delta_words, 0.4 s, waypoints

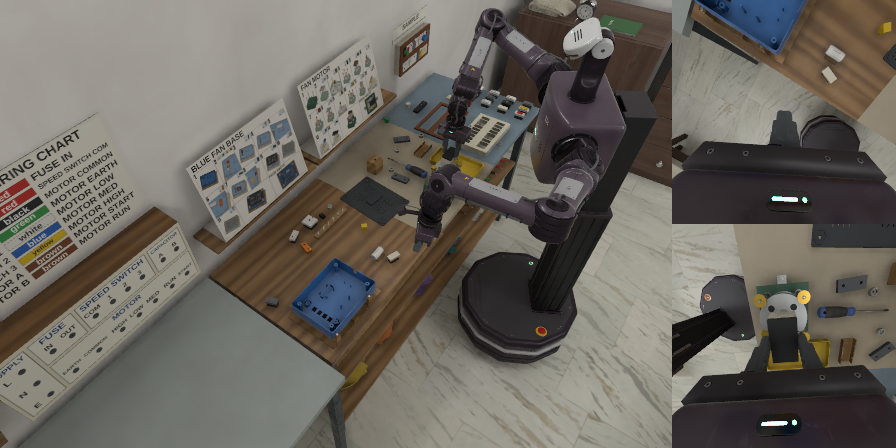R 365 1245 1420, -1 100 -3, -79 1 61, 39. L 180 1203 930, -20 98 -4, 21 8 97, 0. Base. Camera 1440, -5 76 65, 100 6 0

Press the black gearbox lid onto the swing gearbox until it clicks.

R down 1 tipaway 0 open 15 L right 0 tipaway 0 B500501500
